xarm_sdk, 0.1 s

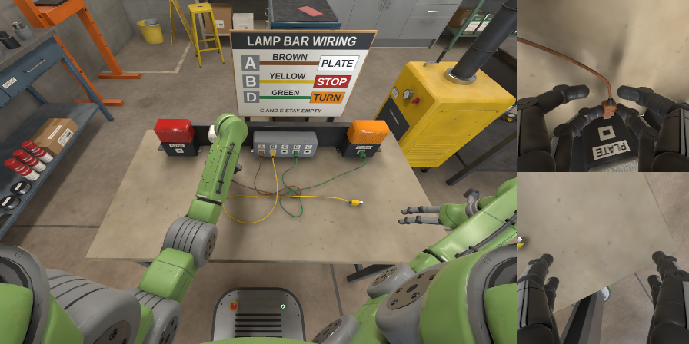R 315 -512 908, 11 2 -99, -54 -84 -8, 126, tips 18 -74 147, 18 74 147, -18 74 147, -18 -74 147. L 582 139 865, 19 25 -95, -2 97 25, 32, tips 18 24 131, 18 -24 130, -18 -4 142, -18 25 149. Base. Head 0 54. Camera 105 -1 1498, 58 0 -81, 0 -100 0
right.set_servo_cartesian([314.6, -512.4, 908.1, -175.3, -4.8, -32.9])
right.set_gripper_position(850)
right.move_thumb(18.4, -73.8, 146.7)
right.move_index(18.4, 73.6, 146.7)
right.move_middle(-18.4, 73.6, 146.7)
right.move_ring(-18.4, -73.6, 146.7)
left.set_servo_cartesian([582.2, 139.0, 864.8, 165.4, 11.1, 178.5])
left.set_gripper_position(214)
left.move_thumb(18.4, 24.0, 130.7)
left.move_index(18.4, -23.8, 130.2)
left.move_middle(-18.4, -4.3, 142.4)
left.move_ring(-18.4, 24.9, 148.6)
base.move(0.0, 0.0, 0.0)
head.move(0.0, 54.3)

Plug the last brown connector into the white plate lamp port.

right.set_servo_cartesian([314.5, -512.3, 908.2, -175.2, -4.7, -33.0])
left.set_servo_cartesian([588.5, 138.2, 866.3, 165.3, 13.1, 178.5])
left.set_gripper_position(213)
left.move_thumb(18.4, 23.9, 130.7)
left.move_index(18.4, -23.2, 130.3)
left.move_middle(-18.4, 8.2, 135.6)
left.move_ring(-18.4, 9.8, 144.4)
base.move(0.0, 0.1, 0.0)
head.move(-0.1, 54.3)
